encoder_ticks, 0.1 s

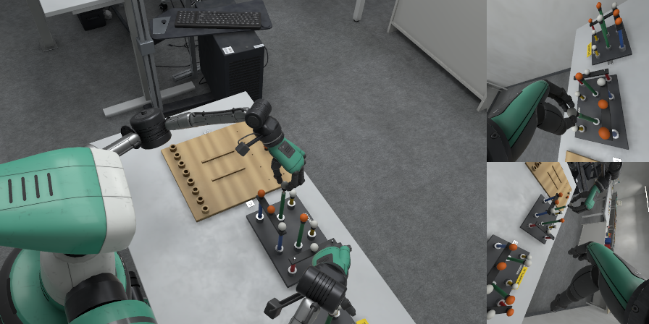R joints -1 114 39 103 121 -64 -57, 540 -309 329, 46 -27 -84, 31 94 -13, 96, tips 15 -12 123, 21 106 124, 4 106 125, -13 107 122, -28 104 102. L joints 95 28 -59 78 84 -78 -14, 622 41 200, 0 0 -100, -49 87 0, 14, tips 16 -31 124, 24 -60 125, 6 -59 125, -10 -42 56, -22 -42 51. Torso joints 151. Base. Camera 180 -571 1211, 29 56 -78, 89 -45 1
2032,3344,2495,3217,3427,1324,1400,96,15,-12,123,21,106,124,4,106,125,-13,107,122,-28,104,102,3130,2361,1381,2938,3009,1156,1887,14,16,-31,124,24,-60,125,6,-59,125,-10,-42,56,-22,-42,51,151,0,0,2048

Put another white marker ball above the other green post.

2032,3344,2495,3217,3427,1324,1400,96,15,-12,123,21,106,124,4,106,125,-13,107,122,-28,104,102,3117,2367,1379,2950,3003,1165,1890,0,16,-38,122,23,-57,125,6,-54,124,-10,-42,56,-21,-41,52,151,0,0,2048
